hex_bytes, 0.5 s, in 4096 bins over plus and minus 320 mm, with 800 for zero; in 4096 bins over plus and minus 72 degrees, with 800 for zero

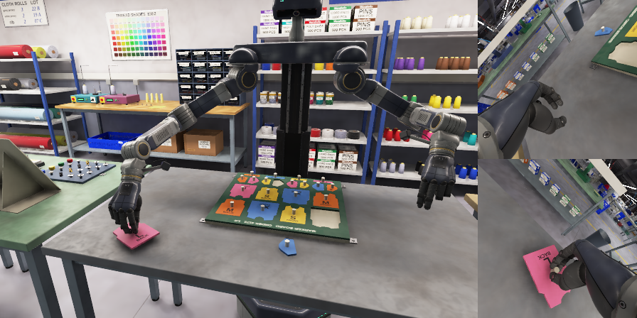R -321 475 746, -1 100 0, -8 0 -100, 4, tips 15 35 124, 24 54 126, 7 55 126, -10 40 63, -21 39 57. L 535 396 746, 0 100 0, 57 0 82, 22, tips 15 -28 125, 24 -65 125, 6 -66 126, -10 -40 66, -22 -39 59. Base. Camera 513, 0 33 94, 100 1 0

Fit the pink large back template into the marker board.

A577847258097FA606FFF7FC8127FB7FA7FC8018008008008018077EF7FC8097EC8028017FE800800800C5E800800800800800800800800800800800800800800800800800800
